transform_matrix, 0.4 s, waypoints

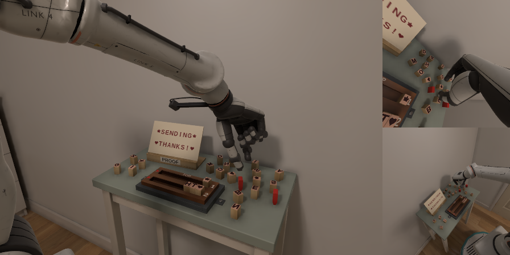R 631 5 914, 8 -28 -96, 96 29 0, 23, tips 21 36 177, 21 97 178, 9 62 105, -14 57 93, -30 56 83. Base. Camera 115 -397 1238, 60 73 -33, 77 -64 -3
matrix: -0.275 0.958 0.084 0.631 0.915 0.287 -0.284 0.005 -0.296 -0.002 -0.955 0.914; gripper: 0.023; thumb: 0.021 0.036 0.177; index: 0.021 0.097 0.178; middle: 0.009 0.062 0.105; ring: -0.014 0.057 0.093; little: -0.030 0.056 0.083
base: 0.000 0.000 0.000

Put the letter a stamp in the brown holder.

matrix: 0.094 0.996 0.005 0.742 0.995 -0.093 -0.033 -0.043 -0.032 0.008 -0.999 0.900; gripper: 0.022; index: 0.022 0.096 0.178; ring: -0.014 0.057 0.094; little: -0.030 0.056 0.084
